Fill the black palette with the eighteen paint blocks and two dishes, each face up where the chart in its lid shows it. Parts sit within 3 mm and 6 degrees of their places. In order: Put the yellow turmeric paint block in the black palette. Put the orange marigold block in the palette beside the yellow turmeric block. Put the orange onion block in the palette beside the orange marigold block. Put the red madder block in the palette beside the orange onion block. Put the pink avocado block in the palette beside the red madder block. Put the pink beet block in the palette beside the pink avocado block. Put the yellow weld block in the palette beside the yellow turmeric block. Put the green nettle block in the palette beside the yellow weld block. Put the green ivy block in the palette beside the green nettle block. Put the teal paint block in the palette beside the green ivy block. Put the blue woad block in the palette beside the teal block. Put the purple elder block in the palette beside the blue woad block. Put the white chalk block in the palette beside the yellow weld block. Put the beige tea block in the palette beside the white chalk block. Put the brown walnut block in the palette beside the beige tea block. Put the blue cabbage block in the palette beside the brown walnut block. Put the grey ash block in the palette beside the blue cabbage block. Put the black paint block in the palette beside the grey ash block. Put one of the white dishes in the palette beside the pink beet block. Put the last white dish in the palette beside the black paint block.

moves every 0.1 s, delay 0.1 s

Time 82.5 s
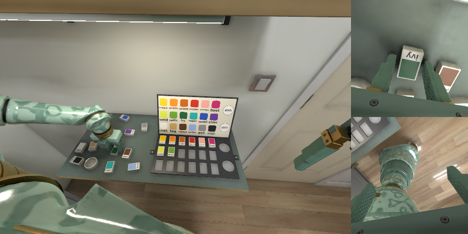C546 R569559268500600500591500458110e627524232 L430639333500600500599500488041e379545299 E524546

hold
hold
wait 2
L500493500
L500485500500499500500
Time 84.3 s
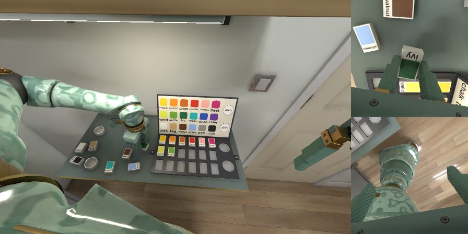C546 R569559268500600500591499458110e627524232 L466627330500600500521500598029e397546319 E524546

L544500497500450500500e539508522
L544500497501451500500e538512518
L544500498501451500500e537516514
L543500498501451499500e537517511
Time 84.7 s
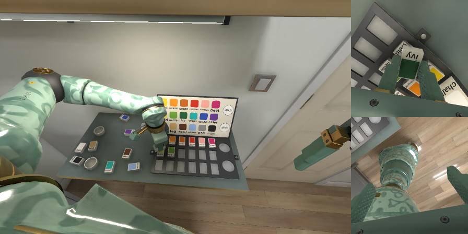C546 R569559268500600500591499458110e626524232 L485627329500600500451500587029e413550327 E524546

L543499498501450499500
L540500497500452500500
L533502498500457500500
L524505499501465500500
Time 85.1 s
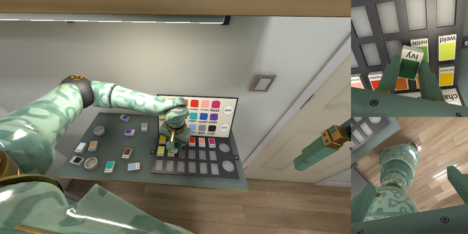C546 R569559268500600500591499458110e626524232 L502627328500600500406500535029e430558331 E524546

L514511499500478499500
L506517499500490499500
L501516499
L500511499
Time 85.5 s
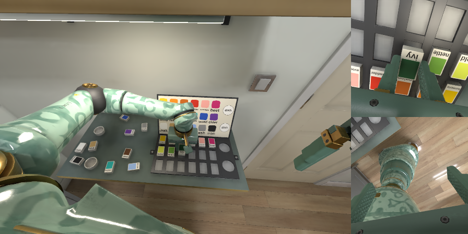C546 R569559268500600500591500458110e627524232 L508633327500600500400500508029e436564331 E524546

L500505500
hold
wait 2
L499501499
L499503498500499501500
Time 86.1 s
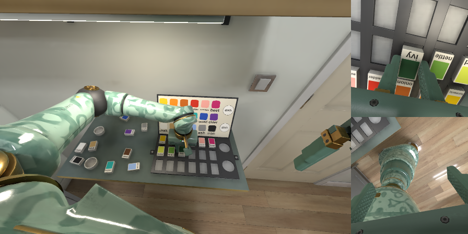C546 R569559268500600500591500458110e627524232 L508635328500600500400500508029e436566330 E524546

L499505498
L499505499
L500505500
L500504500
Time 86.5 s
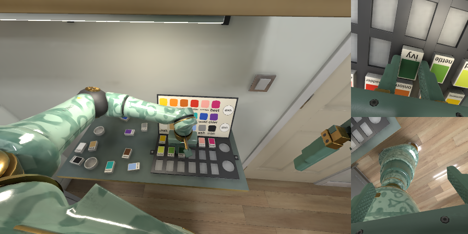C546 R569559268500600500591500458110e626524232 L507637327499600500400499507029e437567330 E524546

hold
hold
L500500500
hold
L499500500500500500510
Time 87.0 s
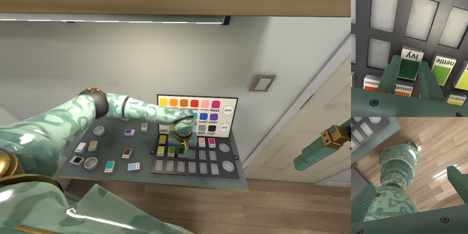C546 R569559268500600500591500458110e627524232 L508638327500600500400499507029e437567329 E524546

L499500499500500500507
L500500499
hold
L500499500
L500493500
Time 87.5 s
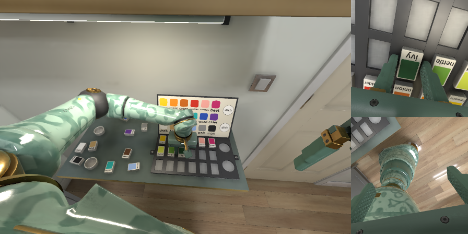C546 R569559268500600500591500458110e627524232 L508638327499600500400499507036e437567329 E524546

L498485500
L492477498
L483475496500499500505
L469481493499498500500
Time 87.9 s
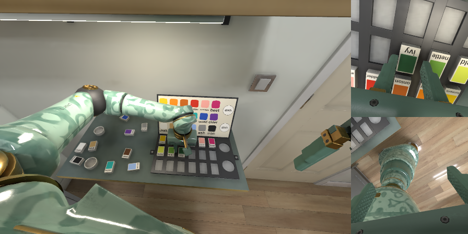C546 R569559268500600500591500458110e626524232 L506632327500600500400500507036e435564330 E524546

L456489491499498500500
L446495489500498500500
L440498487500497500500
L438500486499497500500
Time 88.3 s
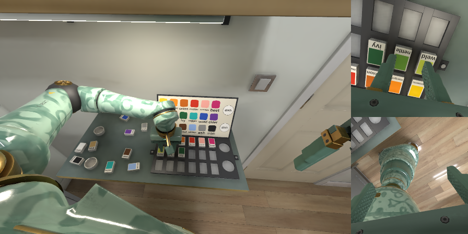C546 R569559268500600500591500458110e627524232 L489627324500600500400500504041e417560327 E524546

L438500486499497501500
L437500486500497501500
L439500486500498501500
L438500486500498501500
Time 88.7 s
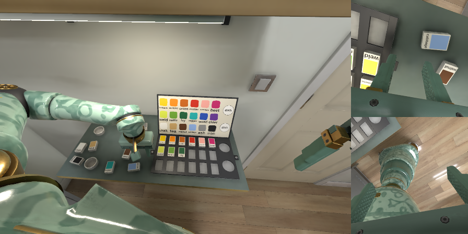C546 R569559268500600500591500458110e627524232 L463627318500600500400500500041e393554313 E524546

L440501487500497500500
L449506489500497500500
L460510491
L475510495499499501500
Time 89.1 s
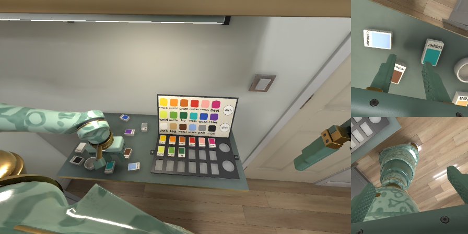C546 R569559268500600500591500458110e627524232 L438628313501600501400501496041e375543293 E524546

L487508497
L495504499500499500500
hold
hold
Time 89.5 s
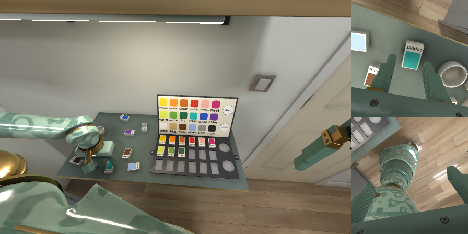C546 R569559268500600500591500458110e627524232 L431632312500600500400500495041e373540287 E524546

hold
L499502500
L498504500
L497508499
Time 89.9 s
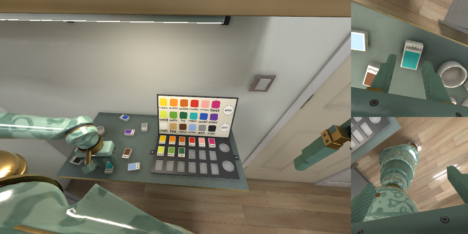C546 R569559268500600500591500458110e627524232 L430632312500600500400500495041e373540287 E524546

L498512499
L499514499
L500514500
L500510500
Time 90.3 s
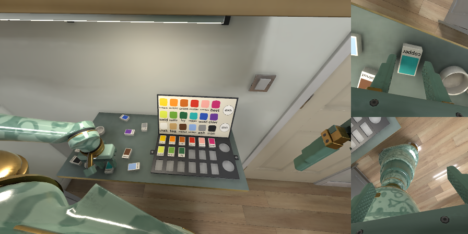C546 R569559268500600500591500458110e627524232 L430637312500600500400500495041e373542289 E524546

L500505499
hold
L500500500
L500500500500500500460
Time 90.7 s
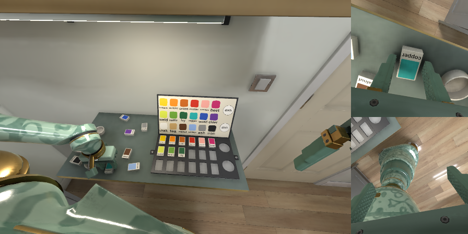C546 R569559268500600500591500458110e627524232 L430640312500600500400500495041e374543290 E524546

hold
hold
hold
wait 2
L500492500
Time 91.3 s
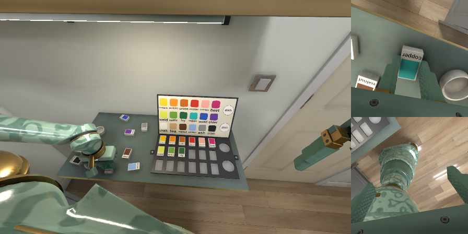C546 R569559268500600500591500458110e627524232 L430640312500600500400500495029e374543290 E524546

L501484500
L505476501
L511473502
L524477504500501500500
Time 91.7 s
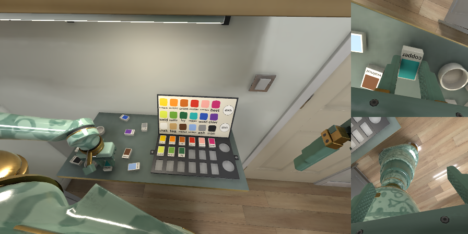C546 R569559268500600500591500458110e627524232 L431632312500600500400500495029e373541288 E524546

L538486507500502500500
L552494510500502501500
L562498511500502500500e541528556
L566500511500503500500
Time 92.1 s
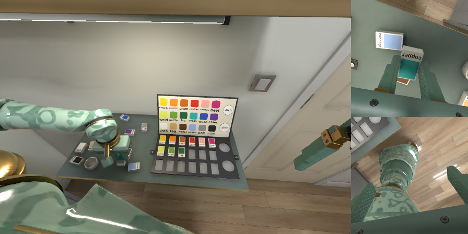C546 R569559268500600500591499458110e627524232 L449627315499600500400499497029e380547299 E524546

L566500512500503500500
L567500511500503499500
L567500511500503499500
L568500511500503499500
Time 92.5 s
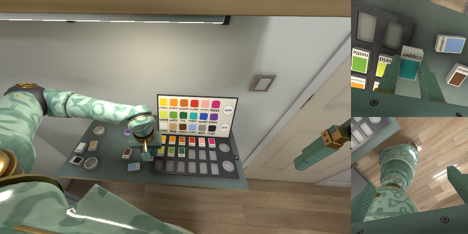C546 R569559268501600500591499458110e627524232 L477627320499600500400499501029e403557320 E524546

L567500511501503499500
L565500511501503499500
L562500511
L550502509500502499500
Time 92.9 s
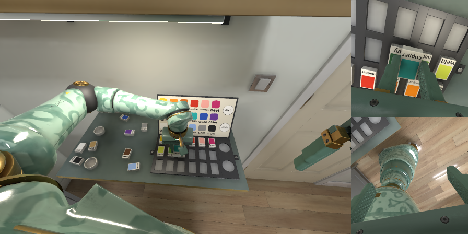C546 R569559268500600500591499458110e626524232 L505627324499600499400499505029e431562330 E524546

L538505507501502499500
L521512504
L509518502
L501516501
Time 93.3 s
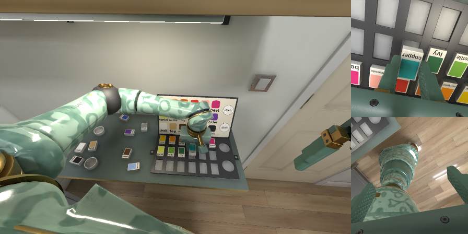C546 R569559268500600500591500458110e626524232 L519630326499600500400499507029e448564331 E524546

L499511500500501500500
L499506500
hold
hold
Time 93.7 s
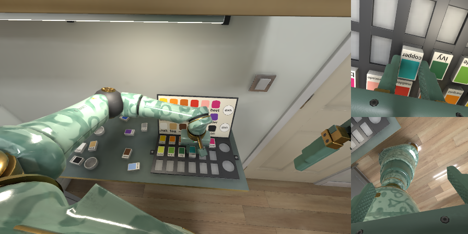C546 R569559268500600500591500458110e626524232 L519635326499600500400499508029e448567330 E524546

hold
L500501499
L500502498499499499500
L500504498
L500505499
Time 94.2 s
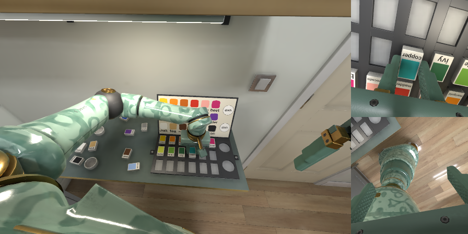C546 R569559268500600500591500458110e626524232 L520635326500600499400500507029e448568330 E524546

L500505500
L500504500
hold
hold
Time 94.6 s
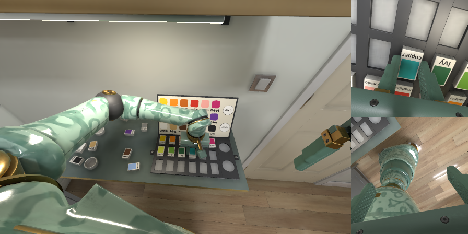C546 R569559268500600500591500458110e627524232 L520638326500600499400500507029e448569329 E524546

hold
L500500500500500500510
L500500500500500500507
hold
hold
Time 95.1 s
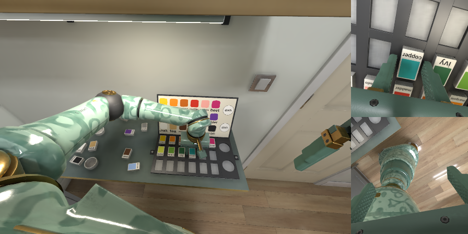C546 R569559268500600500591500458110e627524232 L520638326500600499400500507037e448569329 E524546

L499496499
L499489499
L496481501500496500500
L489475504499489500500
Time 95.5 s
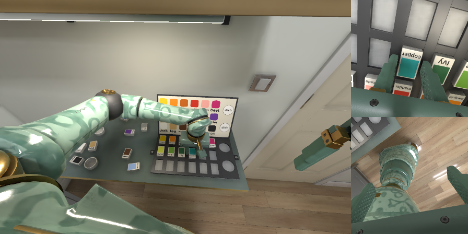C546 R569559268500600500591500458110e627524232 L519636326500600499400500507036e448568329 E524546

L476478509498478500523
L462485515498466500500
L451493521498458500500
L445498525498455499500
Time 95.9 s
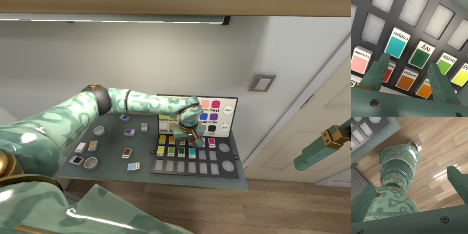C546 R569559268500600500591500458110e626524232 L510627330501600497403500476059e437565330 E524546

L442500527497455499500
L442500528498455498500
L442500531499454498500
L443500532499455498500
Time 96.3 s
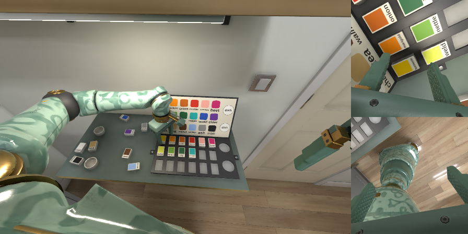C546 R569559268500600500591500458110e627524232 L486627342506600496439501421059e413565324 E524546

L443500535499454498500e464489480
L445500536499454498500
L445499538500454498500
L446500538501455498500
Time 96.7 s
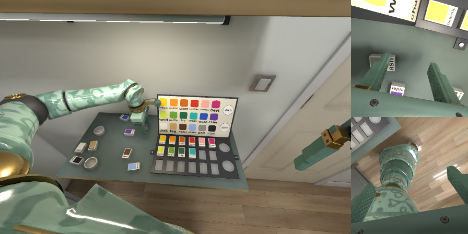C546 R569559268500600500591500458110e627524232 L462627356511599500502500400059e397562315 E524546

L446500539502454498500
L446501540502454498500
L451504537503456499500
L460509531503460500500
